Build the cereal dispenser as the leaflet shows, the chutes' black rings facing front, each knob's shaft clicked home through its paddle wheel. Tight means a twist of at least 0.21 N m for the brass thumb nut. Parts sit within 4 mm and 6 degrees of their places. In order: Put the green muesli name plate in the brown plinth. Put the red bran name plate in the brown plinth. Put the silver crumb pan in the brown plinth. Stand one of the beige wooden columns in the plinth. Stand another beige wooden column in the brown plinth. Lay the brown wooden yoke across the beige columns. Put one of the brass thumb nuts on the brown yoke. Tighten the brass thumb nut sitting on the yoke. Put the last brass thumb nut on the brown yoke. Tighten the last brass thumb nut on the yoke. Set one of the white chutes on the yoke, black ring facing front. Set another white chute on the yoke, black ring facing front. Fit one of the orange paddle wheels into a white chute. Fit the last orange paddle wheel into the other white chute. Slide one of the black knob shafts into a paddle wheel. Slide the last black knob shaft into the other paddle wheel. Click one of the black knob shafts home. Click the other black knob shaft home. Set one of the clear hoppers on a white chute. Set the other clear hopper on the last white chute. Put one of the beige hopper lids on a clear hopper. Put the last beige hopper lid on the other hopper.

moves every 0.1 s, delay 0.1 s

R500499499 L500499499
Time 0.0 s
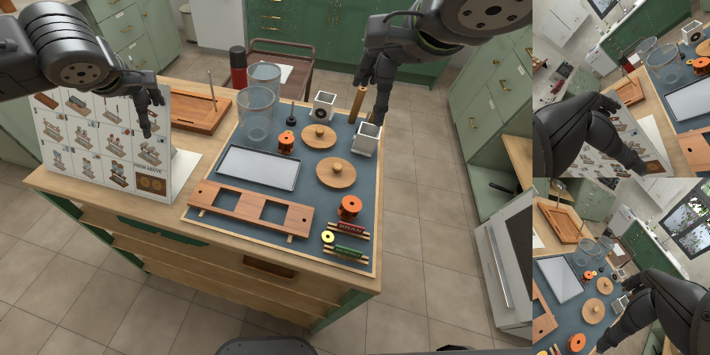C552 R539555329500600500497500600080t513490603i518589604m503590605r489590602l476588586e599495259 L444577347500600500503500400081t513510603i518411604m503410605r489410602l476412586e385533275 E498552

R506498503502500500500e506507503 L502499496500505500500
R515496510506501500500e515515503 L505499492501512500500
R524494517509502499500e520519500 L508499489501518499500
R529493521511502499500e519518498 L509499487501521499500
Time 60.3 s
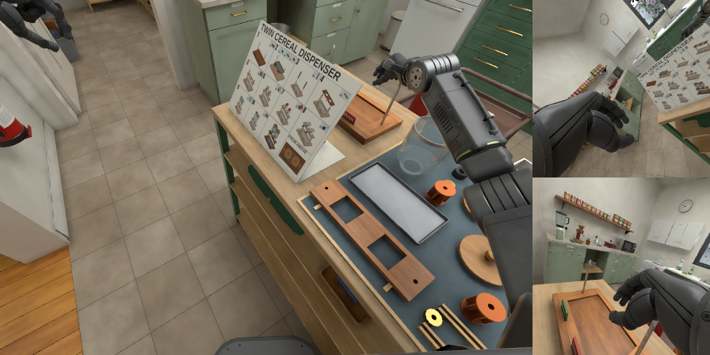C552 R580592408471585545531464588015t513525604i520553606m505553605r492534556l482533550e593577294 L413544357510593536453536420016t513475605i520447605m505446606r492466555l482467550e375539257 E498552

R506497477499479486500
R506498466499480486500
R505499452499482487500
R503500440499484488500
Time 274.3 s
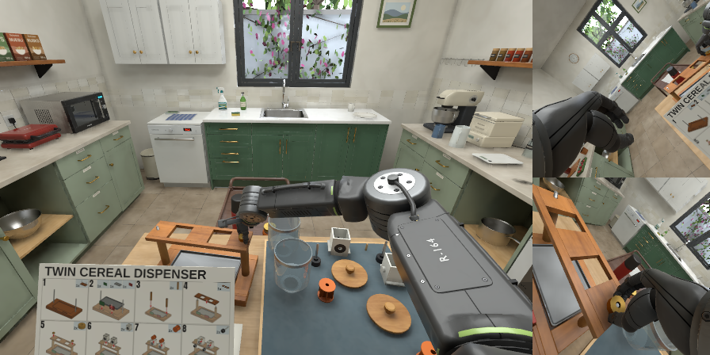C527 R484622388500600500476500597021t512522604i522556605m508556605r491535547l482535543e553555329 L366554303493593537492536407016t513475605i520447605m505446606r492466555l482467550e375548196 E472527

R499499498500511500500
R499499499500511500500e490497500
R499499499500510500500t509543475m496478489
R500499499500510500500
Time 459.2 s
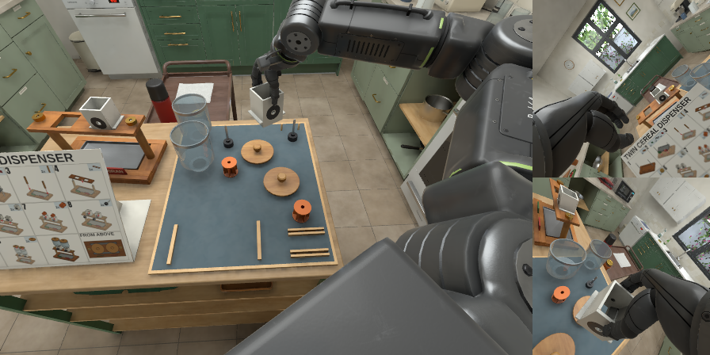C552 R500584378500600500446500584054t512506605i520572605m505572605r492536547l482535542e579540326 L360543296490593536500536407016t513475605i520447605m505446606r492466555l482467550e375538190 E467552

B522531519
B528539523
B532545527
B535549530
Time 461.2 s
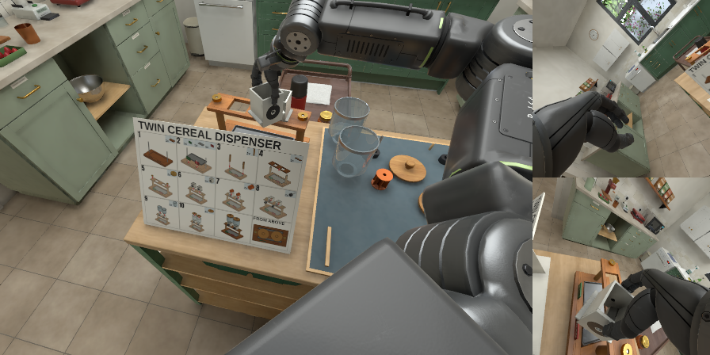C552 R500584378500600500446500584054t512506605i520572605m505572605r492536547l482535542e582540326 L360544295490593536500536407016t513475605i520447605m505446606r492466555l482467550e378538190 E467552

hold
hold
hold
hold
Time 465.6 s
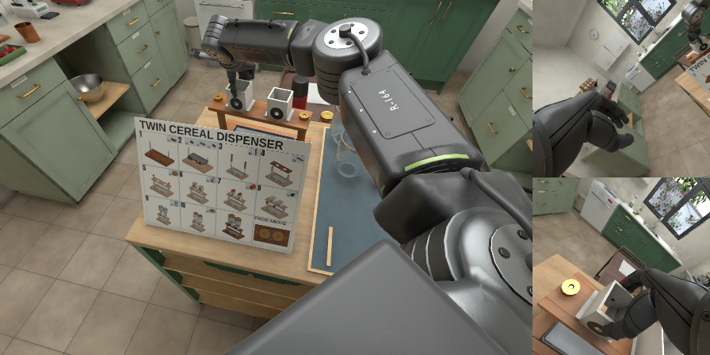C552 R481601410500600501533500595054t513506605i520572605m505572605r492536547l482535542e530545336 L361544295490593536500536407016t513475605i520447605m505446606r492466555l482467550e378538189 E467552

R501504500
hold
hold
hold
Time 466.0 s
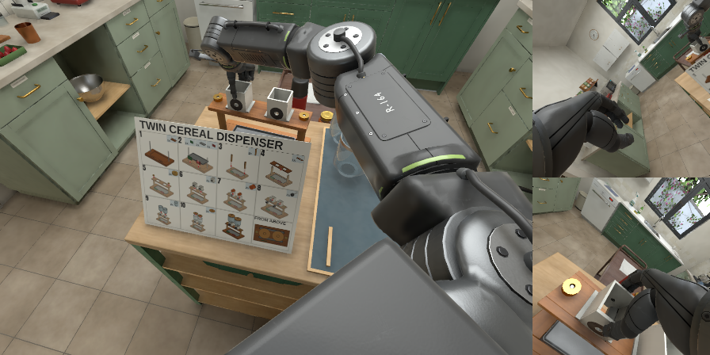C552 R480602411500600500532500595054t512506605i520572605m505573605r492536547l482535542e529546337 L360544295490593536500536407016t513475605i520447605m505446606r492466555l482467550e378538190 E467552

R502502499t502529495i498486499m500486497
Rt501513499i499493500m500493499
Rt500499500i501500500m500500501
Rt500499500i500501500m500501500
Rt500499500i500502500m500502500
Rt500499500i500502500m500502500
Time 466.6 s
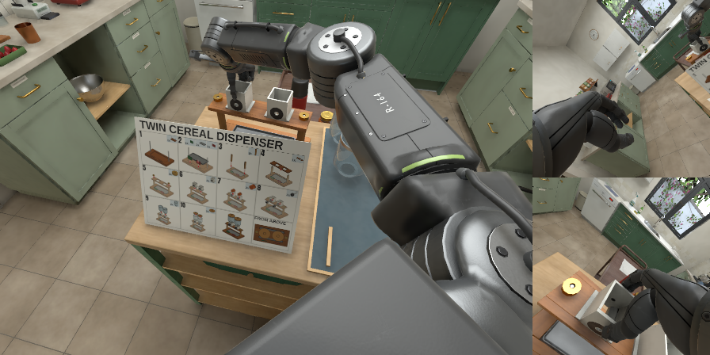C552 R480602411500600500532500595059t512503604i520574605m505575605r492536547l482535542e529546337 L360544295490593536500536407016t513475605i520447605m505446606r492466555l482467550e378538189 E467552

Rt500497500i500504500m500504500
Rt500494500i500505500m500505500r500499503l500499503
Rt500496500i500503500
Rt500499500r500498505l500498505
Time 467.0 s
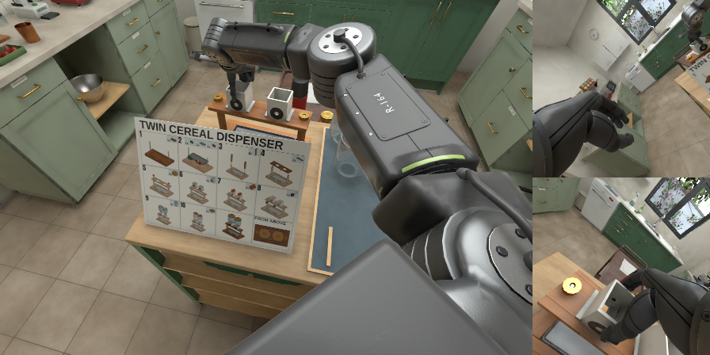C552 R481602411500600500532500595069t512498604i520579605m506579605r492535549l482534545e529546337 L361544295490593536500536407016t513475605i520447605m505446606r492466555l482467550e378538189 E467552

Rr500499503l500499502
R501499499l500500501
Rr500500502l501500501
hold
Rl500500501
Rr500500502l500500501
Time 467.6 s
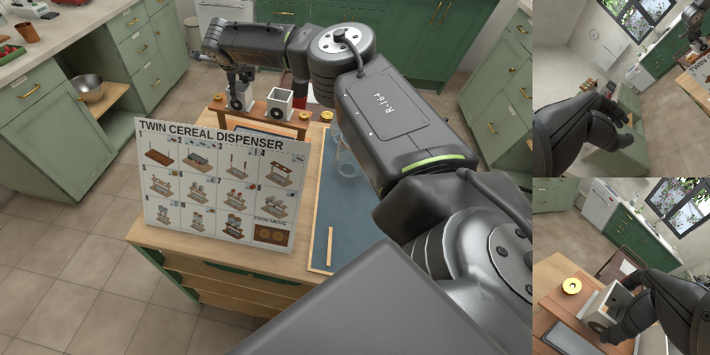C552 R480602411500600500532500595068t512499604i520579605m506580605r492534555l482533549e529546337 L360544295490593536500536407016t513475605i520447605m505446606r492466555l482467550e378538189 E467552

Rl500500501
Rl500500501
Rl500500501
hold
R502499499
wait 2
R502485499
R502470499
R502454499
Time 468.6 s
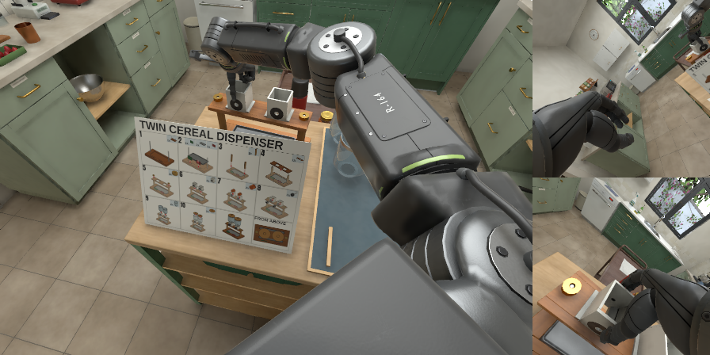C552 R481600411500600500532500595068t512499604i520579605m506580605r492534555l482533550e529545336 L360544295490593536500536407016t513475605i520447605m505446606r492466555l482467550e378538189 E467552

R502448498e496473497
R502459498
R502475498
hold
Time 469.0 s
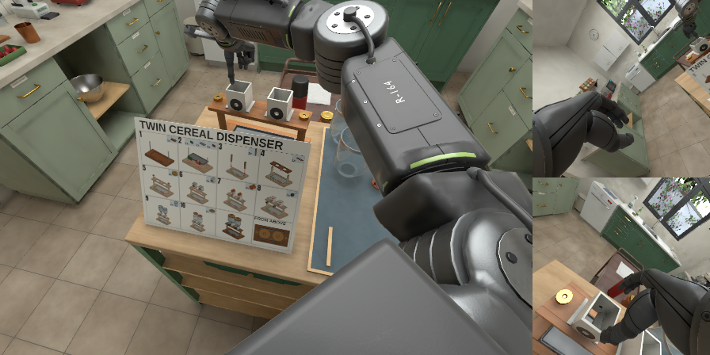C552 R481586411500600500532500595068t512499604i520579605m506580605r492534555l482533550e530538336 L361544295490593536500536407016t513475605i520447605m505446606r492466555l482467550e378538189 E467552

hold
hold
hold
hold
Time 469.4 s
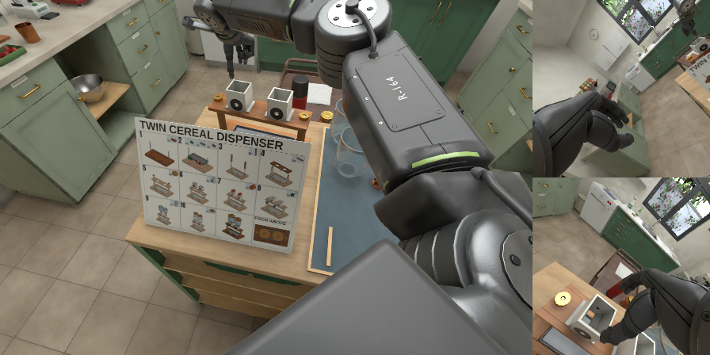C552 R481585411500600500532500595068t512499604i520579605m506580605r492534555l482533550e530537335 L361544295490593536500536407016t513475605i520447605m505446606r492466555l482467550e378538189 E467552

Rt501499500i499502500m499495499
R501499499t500496500i496505500m499477493
Rt500493499i494508499m499465478
Rt500493499i494507498m500466467
Rt500495499m501481467
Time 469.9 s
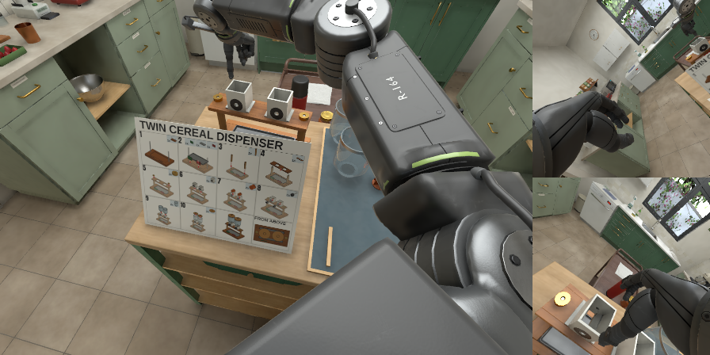C552 R481585411500600500532500595062t512493604i515587605m504549590r492534555l482533550e529537336 L360544295490593536500536407016t513475605i520447605m505446606r492466555l482467550e378538189 E467552

Rm501493483
Rm500498494
Rm500500496
hold
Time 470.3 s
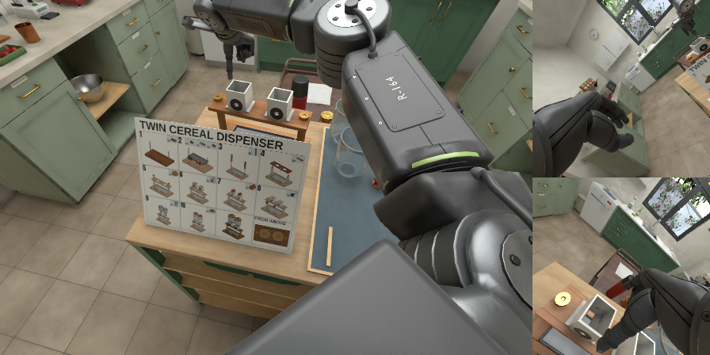C552 R481585411500600500532500595059t512490603i513586605m505537566r492534555l482533550e529537336 L361544295490593536500536407016t513475605i520447605m505446606r492466555l482467550e378538189 E467552

B499500495
B495499484
B490498469
B486497456
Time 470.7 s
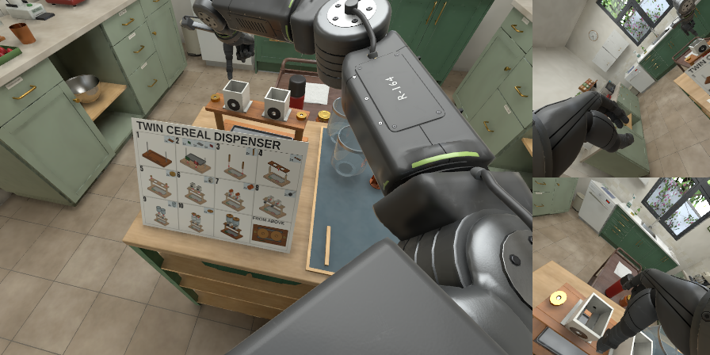C552 R481585411500600500532500595059t512490603i513586605m505537562r492534555l482533550e533537334 L361544295491593536500536407016t513475605i520447605m505446606r492466555l482467550e380538190 E468552

B483496445
B480495437
B479495431
B478496428
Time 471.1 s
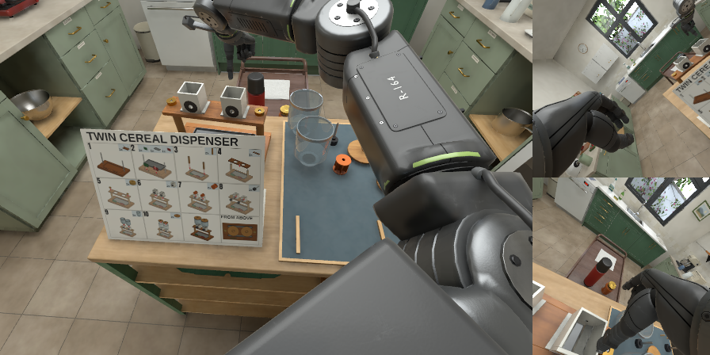C552 R481585411500600500532500595059t512490603i513586605m505537562r492534555l482533550e534537334 L361544295490593536500536407016t513475605i520447605m505446606r492466555l482467550e378538192 E467552

B478496429
B479496433
R501499498 B482496440
B485496449
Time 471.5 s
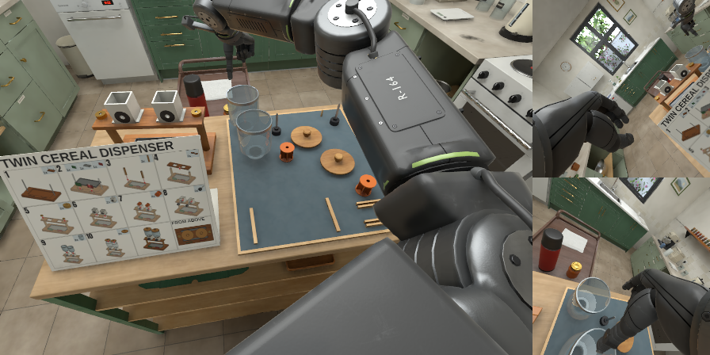C552 R481585411500600500532500595059t512490603i513586605m505537562r492534555l482533550e532537334 L360544295490593536500536407016t513475605i520447605m505446606r492466555l482467550e378538191 E467552

B488497461
B492498475
B497499489
hold
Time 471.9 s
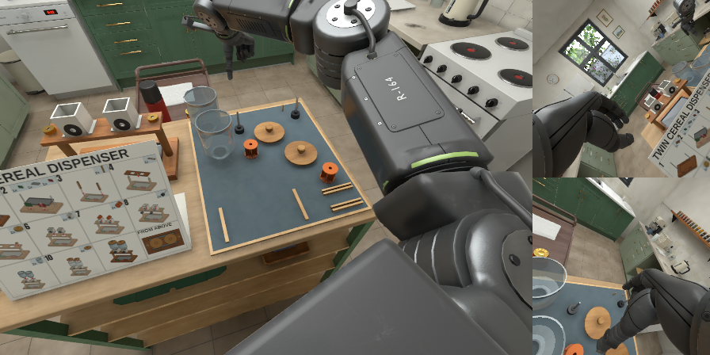C552 R480585411500600500532500595059t512490603i513586605m505537562r492534555l482533550e528537336 L360544295490593536500536407016t513475605i520447605m505446606r492466555l482467550e377538190 E467552

hold
hold
hold
hold
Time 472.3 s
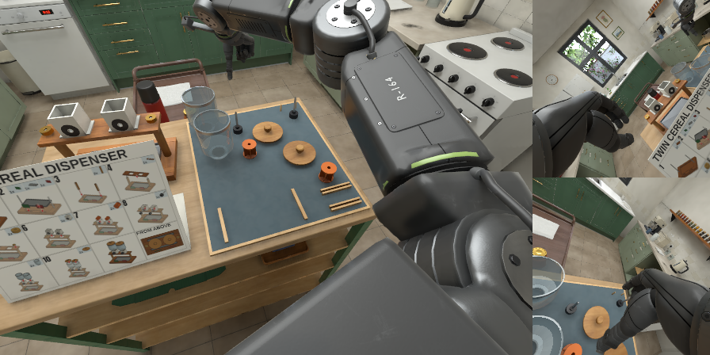C552 R481585411500600500532500595059t512490603i513586605m505537562r492534555l482533550e530537335 L361544295491593536500536407016t513475605i520447605m505446606r492466555l482467550e379538189 E467552

hold
hold
hold
hold
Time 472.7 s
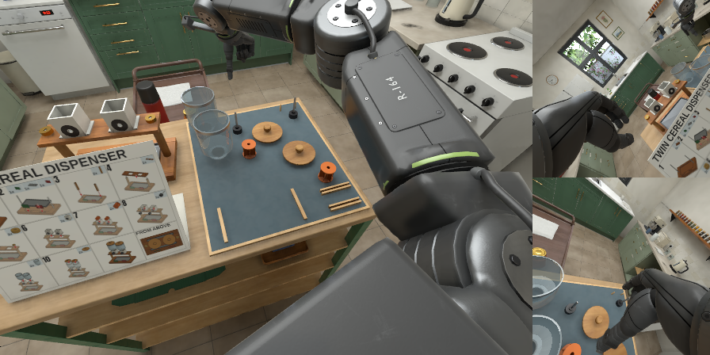C552 R481585411500600500532500595059t512490603i513586605m505537562r492534555l482533550e529537336 L360544295490593536500536407016t513475605i520447605m505446606r492466555l482467550e378538189 E467552

hold
hold
hold
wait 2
R508515493503500507500t500508501i500497500
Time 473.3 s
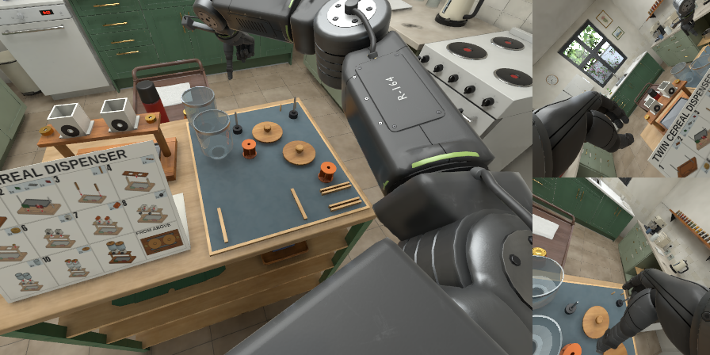C552 R481585411500600500532500595059t512490603i513586605m505537562r492534555l482533550e529537336 L360544295490593536500536407016t513475605i520447605m505446606r492466555l482467550e378538189 E467552

R515531487505500514500t500513501i500491500
R522544482507500520500t500515501i500490500
R524549479507500523500t500513500i500492499
R524551478507500524500t500512500i500491499e561524497
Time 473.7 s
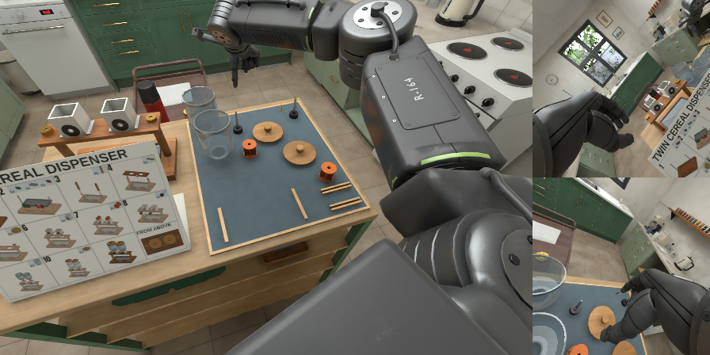C552 R484594408486599506533499594039t513504605i513575606m505537562r492534555l482533550e547541337 L361544295491593536500536407016t513475605i520447605m505446606r492466555l482467550e378538189 E467552

R522552477507500525500t500513500i500489500e555526494
R521552477507500525500t500511500i500488500e549528492
R521552477507500524500t500509500i500488500
R522552477507500524500t500509500i500489500
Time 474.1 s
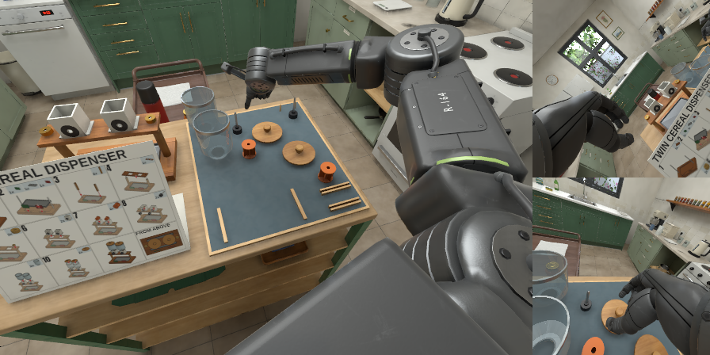C552 R490611402461591515533499594018t513518605i513562605m505537562r492534555l482533550e563550335 L360544295490593536500536407016t513475605i520447605m505446606r492466555l482467550e378538189 E467552

R522552477508500524500t500504499i500494499
R522552477508500524500t502521493i503479492m500500498r500500499l501500499
R521551478508500524500t500502500i500498500m500499500r500500501l500500501
R519546480507500521500t501508497i501492497m500499500r499500500l501500500
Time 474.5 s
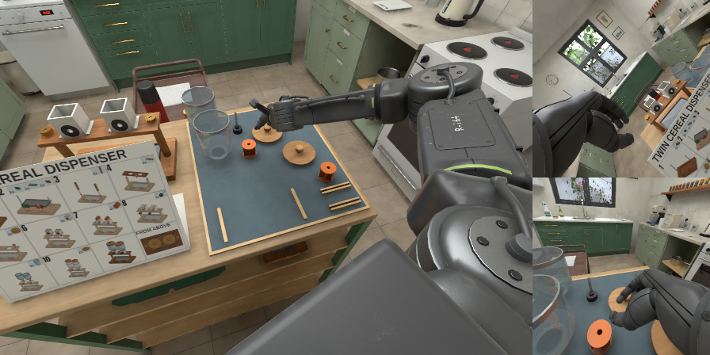C552 R496627395439576523534499594000t513533602i514544602m505537561r492534555l482533549e574563329 L360544295490593536500536407016t513475605i520447605m505446606r492466555l482467550e378538190 E467552

R516539482506499518500t501513495i502488495m500500497r500500497l500500498e517540481
R513534484505499516500t500500501i500501500m500500501r500499500l501500500e516547475
R511526489504500512500t499498501i499503502m500500497r500500498l500500498e514542476
R510516493t499492502i498509503m500500502r500500502l500500502e509530482
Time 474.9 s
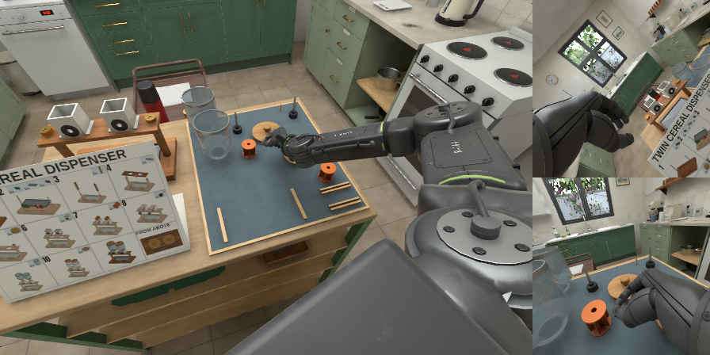C552 R500639390425561526533500594000t513533602i514545603m505536561r492533554l483533549e580576322 L360544295490593536500536407016t513475605i520447605m505446606r492466555l482467550e378538190 E467552

Re504514491
hold
Rt500498501
hold
